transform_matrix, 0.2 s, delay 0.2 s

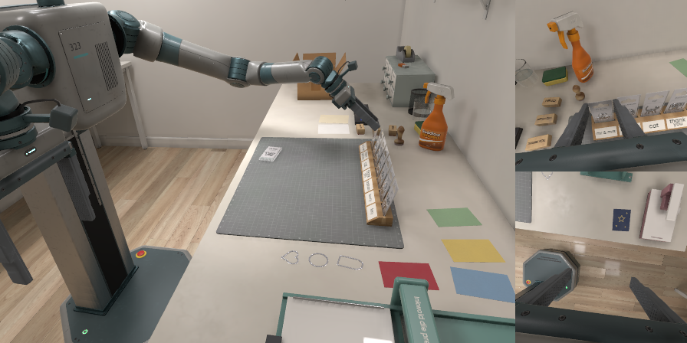R 366 -507 242, 0 0 -100, 0 -100 0, 128. L 891 321 112, 72 -1 -69, 1 -100 2, 53. Base. Camera 773 -828 564, -22 84 -49, 97 22 -7
right matrix: 1.000 0.001 -0.003 0.366 0.001 -1.000 0.003 -0.507 -0.003 -0.003 -1.000 0.242; gripper: 0.128
left matrix: 0.693 0.006 0.721 0.891 0.017 -1.000 -0.008 0.321 0.721 0.018 -0.693 0.112; gripper: 0.053
base: 0.000 0.000 0.000

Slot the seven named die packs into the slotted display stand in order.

right matrix: 1.000 0.001 -0.002 0.366 0.001 -1.000 0.002 -0.506 -0.002 -0.002 -1.000 0.242
left matrix: 0.692 0.007 0.722 0.890 0.000 -1.000 0.009 0.318 0.722 -0.006 -0.692 0.106; gripper: 0.047
